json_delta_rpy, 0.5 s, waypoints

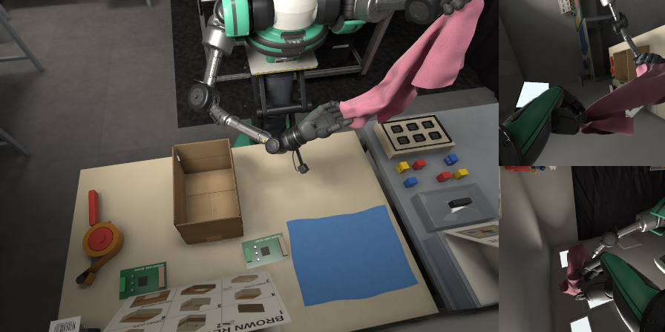R 559 19 1169, 52 35 78, -57 82 1, 0, tips 16 48 121, 25 55 125, 4 53 124, -12 51 122, -28 52 110. L 570 115 1452, 73 -43 -53, 50 87 -1, 0, tips 16 -50 121, 19 -61 126, 3 -54 124, -13 -51 122, -27 -53 109. Base. Camera 964 -307 1711, -50 9 -86, 17 99 0

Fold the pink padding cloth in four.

{"right": {"position": {"x": -7.3, "y": -17.4, "z": 23.9}, "rotation": {"roll": -9.9, "pitch": 13.6, "yaw": -8.6}, "thumb": {"thumb_x": 4.0, "thumb_y": 28.0, "thumb_z": -17.5}, "index": {"index_x": -5.3, "index_y": -19.0, "index_z": -9.2}, "middle": {"middle_x": 0.6, "middle_y": -7.0, "middle_z": -3.4}, "ring": {"ring_x": 0.0, "ring_y": -0.1, "ring_z": 0.0}}, "left": {"position": {"x": 12.4, "y": 30.5, "z": 5.1}, "rotation": {"roll": 1.5, "pitch": 1.8, "yaw": 7.8}, "thumb": {"thumb_x": 3.8, "thumb_y": -26.3, "thumb_z": -16.1}, "index": {"index_x": 1.3, "index_y": 25.2, "index_z": -11.0}, "middle": {"middle_x": 1.6, "middle_y": 7.6, "middle_z": -4.5}, "little": {"little_x": -0.1, "little_y": 0.1, "little_z": 0.0}}, "base": {"forward": -0.1, "left": 0.2, "turn_left": 0.0}}
